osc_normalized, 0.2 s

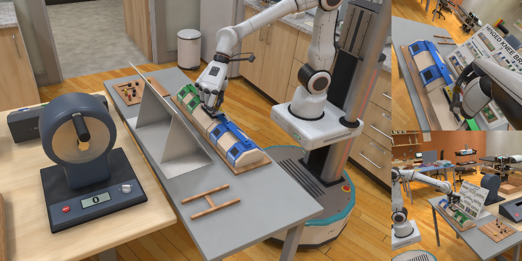R 553 -2 90, 0 1 -100, 81 59 0, 8, tips 23 45 154, 27 85 156, 9 64 89, -14 61 79, -31 59 72. Base. Camera 1108 1013 825, -34 -73 -59, -91 41 2

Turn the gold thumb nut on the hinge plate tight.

[-0.003, -0.001, 0.000, -0.008, 0.005, -0.224, 1.00, 0.000, 0.000, 0.000, 0.000, 0.000, 0.000, 0.000, 0.000, 0.000, 0.000, 0.000, 0.000, 0.000, 0.000, 0.000, 0.000, 0.000, 0.000]
